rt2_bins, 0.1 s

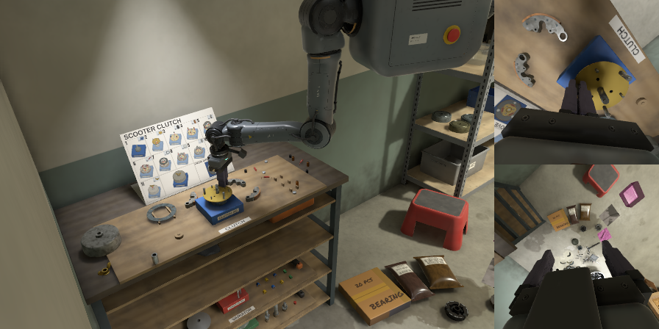R 453 -486 401, 0 0 -100, 0 -100 0, 94. L 249 541 109, 0 0 -100, -80 60 0, 7. Base. Camera -985 657 899, 85 -15 -50, -21 -98 -7

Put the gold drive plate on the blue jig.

0 128 128 128 128 128 128 0 128 128 126 128 128 128 255 128 128 128
